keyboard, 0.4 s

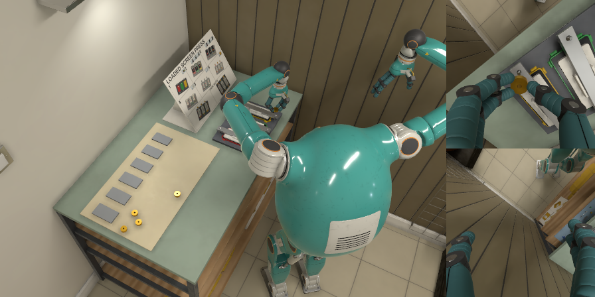R 666 1109 1167, 0 100 0, -97 0 -23, 126, tips 0 -75 146, 12 74 147, -12 74 147. L 250 1375 1317, 0 100 0, -92 0 -39, 16, tips 0 17 145, 12 -17 147, -12 -16 147. Base. Camera 2262, 0 79 62, 100 0 0

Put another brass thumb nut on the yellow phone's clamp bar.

L> d2 f17 s3 q1 x15
